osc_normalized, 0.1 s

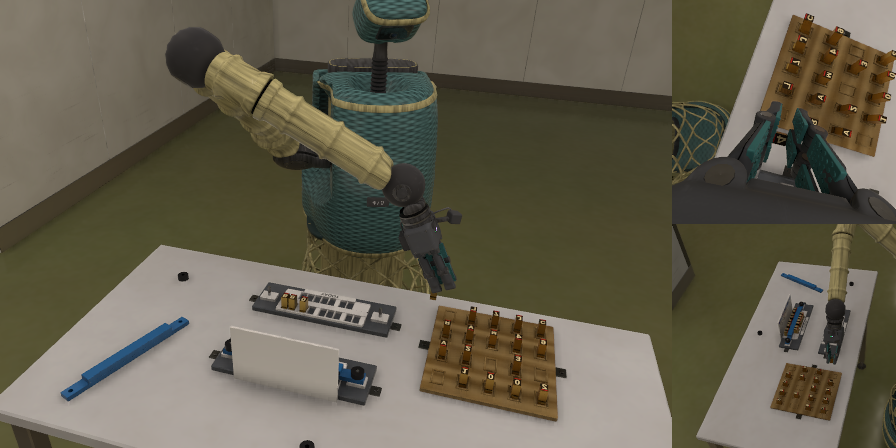R 590 99 990, 12 41 -90, 96 -28 1, 18. Base. Camera 1622 -180 1703, -87 4 -49, 3 100 2

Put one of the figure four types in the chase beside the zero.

[-0.005, -0.121, -0.001, 0.000, 0.000, 0.000, 1.00, 0.000, 0.000, 0.000]
